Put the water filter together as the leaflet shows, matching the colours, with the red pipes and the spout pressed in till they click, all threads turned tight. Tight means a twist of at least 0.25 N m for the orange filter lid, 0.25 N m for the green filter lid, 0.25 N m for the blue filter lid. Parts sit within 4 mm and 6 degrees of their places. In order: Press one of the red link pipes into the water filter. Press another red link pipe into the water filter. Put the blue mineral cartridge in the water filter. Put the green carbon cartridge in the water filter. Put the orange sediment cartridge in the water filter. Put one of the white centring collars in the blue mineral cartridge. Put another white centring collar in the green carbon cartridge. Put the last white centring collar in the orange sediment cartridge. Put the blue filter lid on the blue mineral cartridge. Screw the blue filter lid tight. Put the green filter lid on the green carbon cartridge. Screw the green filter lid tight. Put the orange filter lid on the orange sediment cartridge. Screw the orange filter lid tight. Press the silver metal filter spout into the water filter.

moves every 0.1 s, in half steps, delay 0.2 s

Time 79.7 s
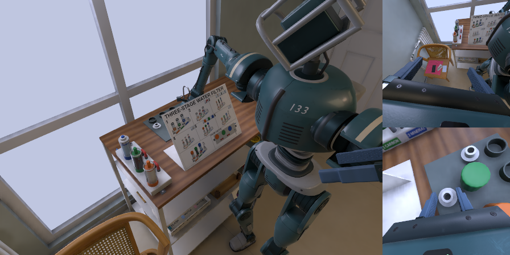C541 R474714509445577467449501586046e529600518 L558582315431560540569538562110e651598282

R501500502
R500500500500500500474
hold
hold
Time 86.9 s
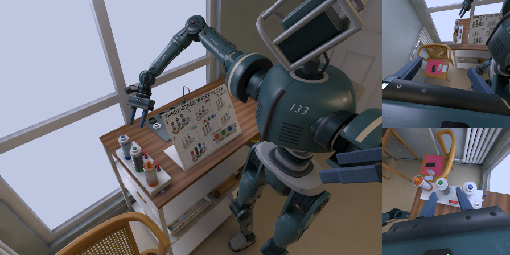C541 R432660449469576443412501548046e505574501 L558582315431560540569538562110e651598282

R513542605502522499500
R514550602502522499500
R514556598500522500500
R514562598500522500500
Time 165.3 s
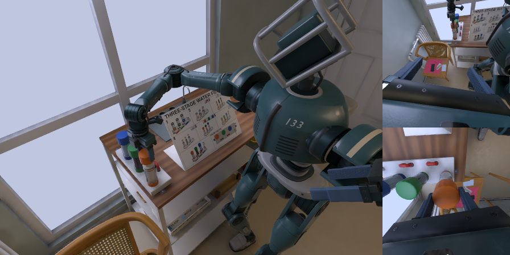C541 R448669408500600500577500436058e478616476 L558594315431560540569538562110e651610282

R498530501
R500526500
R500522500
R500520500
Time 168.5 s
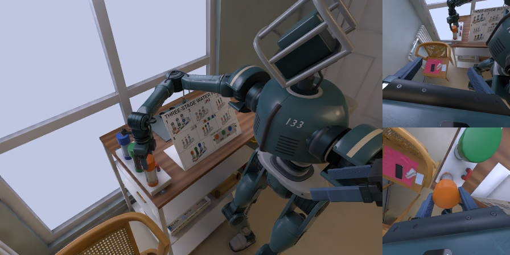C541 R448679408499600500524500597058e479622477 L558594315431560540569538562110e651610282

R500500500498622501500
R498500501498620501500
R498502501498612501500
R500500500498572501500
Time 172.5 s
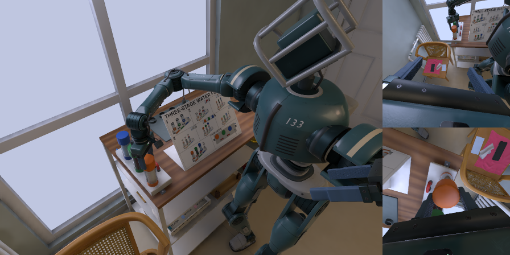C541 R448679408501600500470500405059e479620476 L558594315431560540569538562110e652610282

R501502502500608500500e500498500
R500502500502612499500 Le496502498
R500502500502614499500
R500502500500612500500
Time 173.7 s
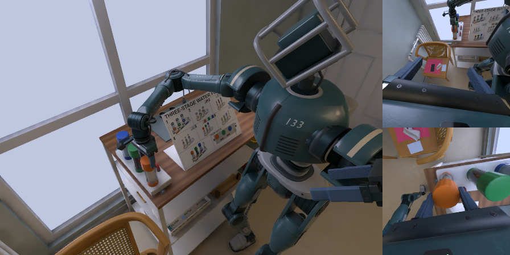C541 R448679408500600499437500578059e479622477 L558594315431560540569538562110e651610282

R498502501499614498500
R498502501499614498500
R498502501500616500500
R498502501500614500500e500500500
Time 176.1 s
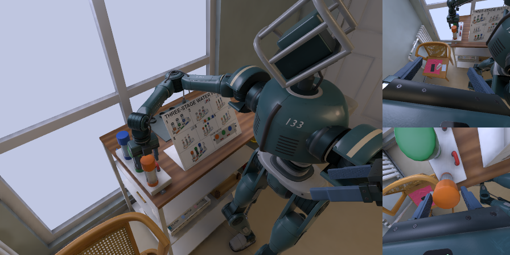C541 R448679408499600500581501558069e479622477 L558594315431560540569538562110e651611282

R500500500500388500500
R500500500500386500500e500494500
R500500500498388501500
R500500500498386501500
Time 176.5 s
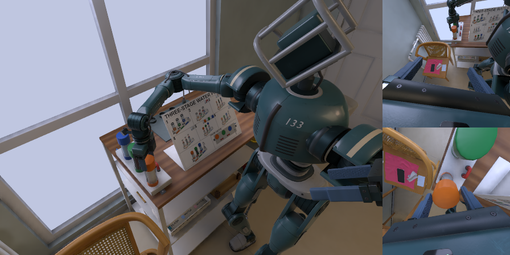C541 R448679408500600499513501599069e479622477 L558594315431560540569538562110e651611282

R501502502500386500500
R498500501500388500500
R500500500500388500500
R500500500500386500500e498494497
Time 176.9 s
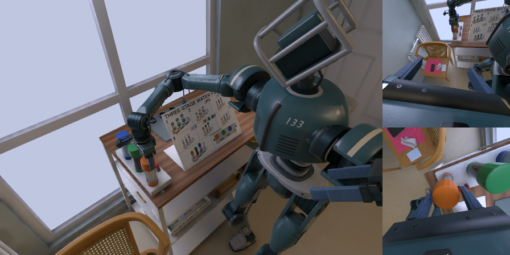C541 R448680408500600499436501577069e479622477 L558594315431560540569538562110e652610282

R500500500500386500500 Le496502498
R500500500498388501500
R500500500500388500500
R498498501500386500500e498494497
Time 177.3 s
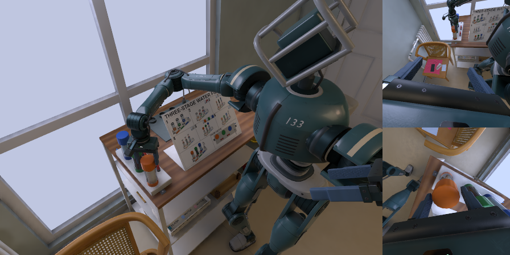C541 R448680408501600499400501506069e479621477 L558594315431560540569538562110e652610282

R500500500500388500500
R500500500500388500500
R500500500500396500486
R499500498500430500500
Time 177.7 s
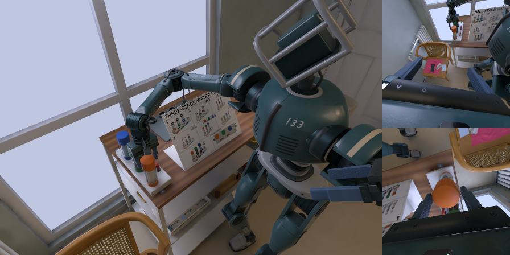C541 R448679408501600500428501431069e479620476 L558594315431560540569538562110e651610282

hold
R500500500500496500500
R501500502500508500500
R501500502500546500496
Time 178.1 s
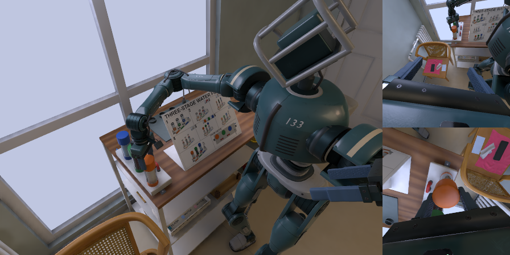C541 R447680408501600501470501405058e478621476 L558594315431560540569538562110e651610282

R501500502500586500500e500498500
R500500500500608500500
R500500500500614500500
R500500500500614500500
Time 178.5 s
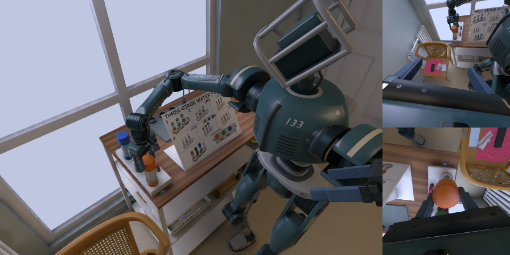C541 R448680408501600500442501418058e479621476 L558594315431560540569538562110e652610282

R500500500500612500500
R500500500500612500500e500498500
R500500500500614500500 Le498506497
R500502500500614500500
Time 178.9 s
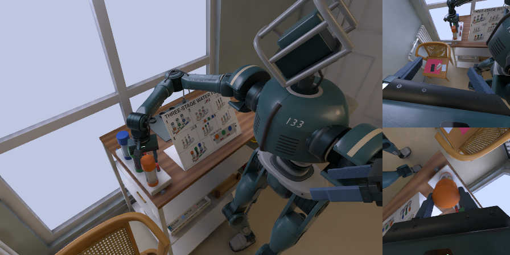C541 R448680408501600499401501486058e479621477 L558594315431560540569538562110e652610282

R500502500500612500500e499500498
R498502501500612500500
R497502499500614500500
R497502499500614500500
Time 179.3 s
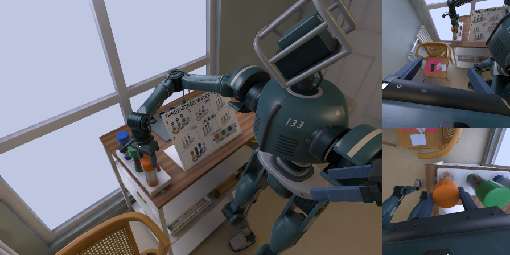C541 R448680408500600499422501563058e479621477 L558594315431560540569538562110e651611282

R497502499500612500500
R498502501500614500500
R498502501500612500500e499498498
R497502502500612500500
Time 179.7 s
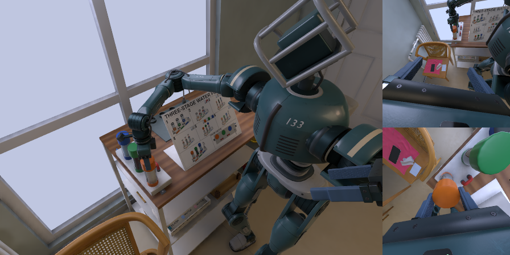C541 R448680408499600499494501600058e479622477 L558594315431560540569538562110e651611282

R497502502500614500500
R497502502500614500500
R497502502500614500500
R498502504500612500500
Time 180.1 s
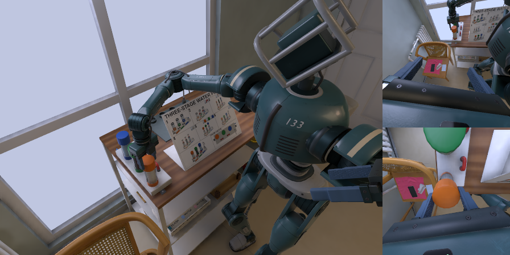C541 R448680407499600500568501573058e479622477 L558594315431560540569538562110e651611282

R498502504500606500500
R499502503500568500500e499498498
hold
hold
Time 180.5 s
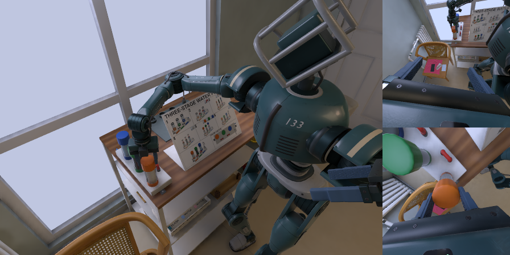C541 R448680407499600501600501503058e479624476 L558594315431560540569538562110e651611282

hold
R499502503500500500511
hold
hold
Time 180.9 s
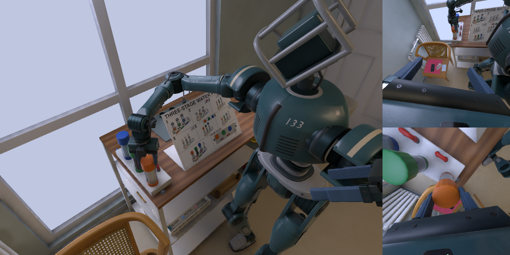C541 R448680407499600501600501490058e479623476 L558594315431560540569538562110e651611282

hold
R500498500500474500500
R500498500500432500500
R500498500500400500500
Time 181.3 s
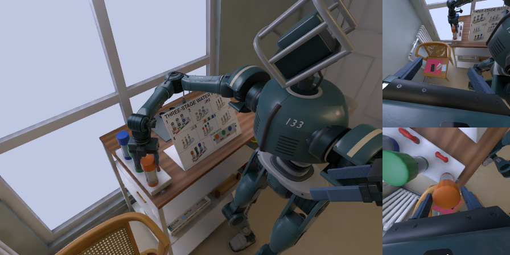C541 R448680408499600501600501491069e479623476 L558594315431560540569538562110e651611282

R500500500500388500500
R500500500500388500500
R502500499500386500500e500490504
R502500499500388500500 Le500500500
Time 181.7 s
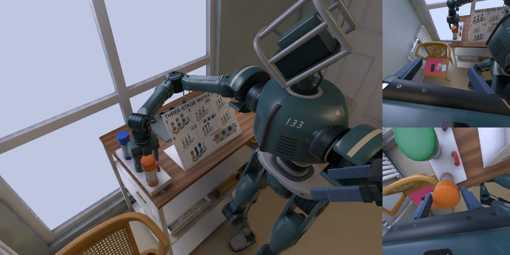C541 R448680408499600500581501558069e479623477 L558594315431560540569538562110e651611282

R500500500500388500500
R501500502500388500500
R501502502500386500500
R500500500500388500500
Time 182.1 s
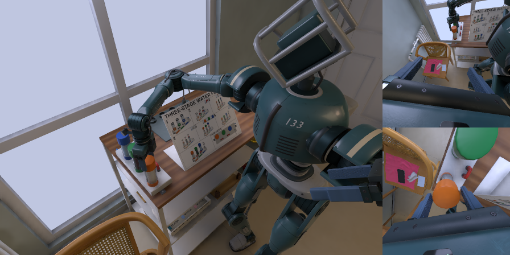C541 R448680408499600500513501599069e479621477 L558594315431560540569538562110e651611282

R498500501500388500500
R500500500500386500500
R500500500500386500500
R500500500500386500500
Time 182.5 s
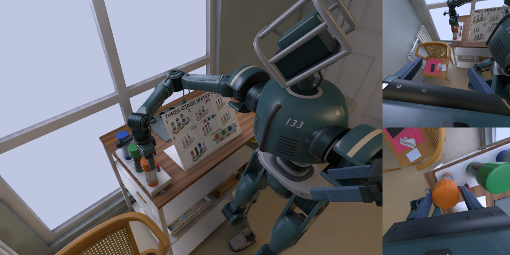C541 R448680408500600499437501577069e479621477 L558594315431560540569538562110e651611282

R498500501500388500500
R500500500500386500500e498494497
R500500500500386500500
R499500498500386500500
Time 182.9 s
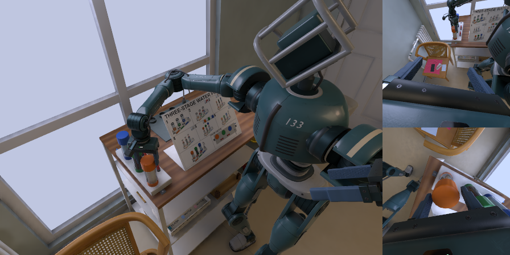C541 R448680408501600499400501506069e479622477 L558594315431560540569538562110e651611282

R500500500500386500500
R500500500500388500500
R500500500500388500500
R500500500500410500482e498494497
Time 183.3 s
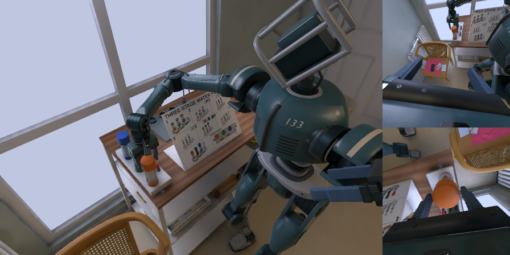C541 R448680408501600500427501431069e479621476 L558594315431560540569538562110e651610282

R500500500500454500500
hold
hold
hold
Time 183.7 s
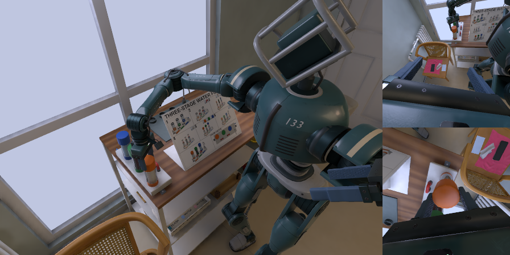C541 R448680408501600500470501404059e478620476 L558594315431560540569538562110e651610282

R500500500500502500492
R500500500500526500500
R501500502500568500500
R501500502500600500500
R501500502500610500500
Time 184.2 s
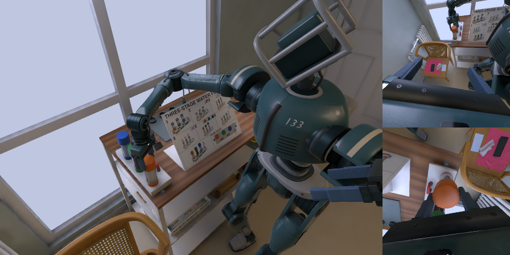C541 R448680408501600500458501409059e478620476 L558594315431560540569538562110e651610282

R500500500500614500500
R500500500500614500500e500498500
R500500500500614500500
R500500500500612500500
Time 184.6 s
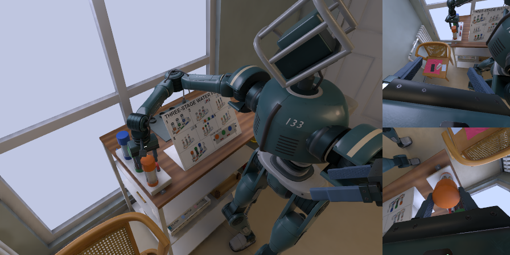C541 R448680408501600500406501467059e479621477 L558594315431560540569538562110e651610282

R500500500500614500500
R498500501500616500500
R498500501500612500500
R498500501500614500500e500498500
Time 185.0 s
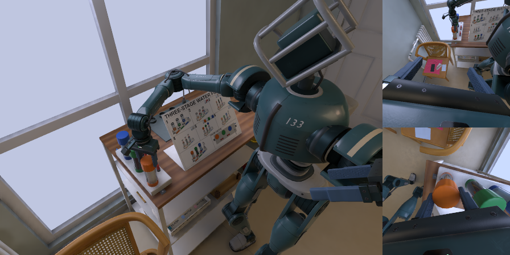C541 R448680408500600499411500546059e479622477 L558594315431560540569538562110e652610282

R498500501500614500500
R498500501500612500500
R498500501500614500500
R498500501500614500500
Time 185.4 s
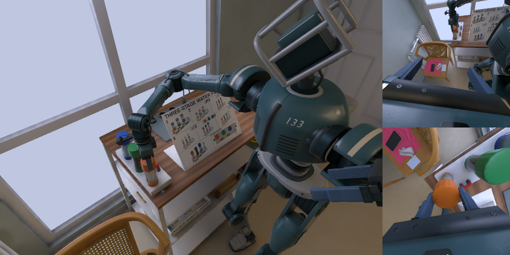C541 R448680408500600499473500596059e479622477 L558594315431560540569538562110e652610282

R498500501500614500500e499500498
R498500501500616500500
R498500501500614500500
R498500501500612500500
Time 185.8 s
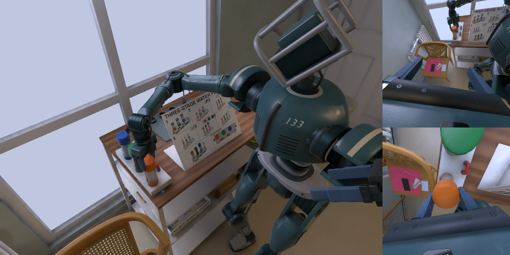C541 R448681407499600500552500585059e479623477 L558594315431560540569538562110e652610282

R498500501500614500500e499500498
R499500503500614500500
R499500503500588500500
R499500503500546500500
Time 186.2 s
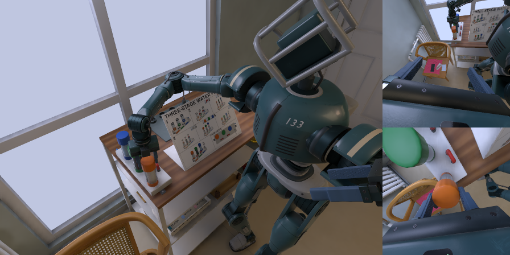C541 R448681407499600501598500520059e479623476 L558594315431560540569538562110e651610282

hold
hold
R499500498498508501518
hold
hold
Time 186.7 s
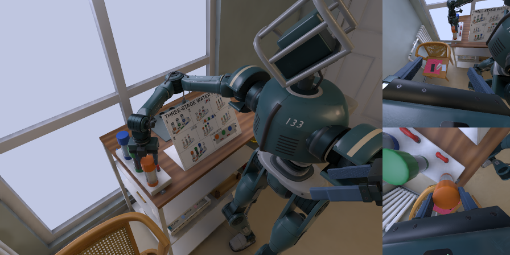C541 R448681408500600501600500494058e479623476 L558594315431560540569538562110e651610282

hold
hold
R500492500
R500480500
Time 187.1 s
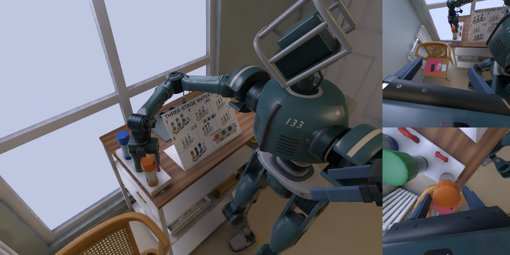C541 R448681408500600500600500491076e479624476 L558594315431560540569538562110e651610282

R500468500
R502458503
R513442518
R529432539
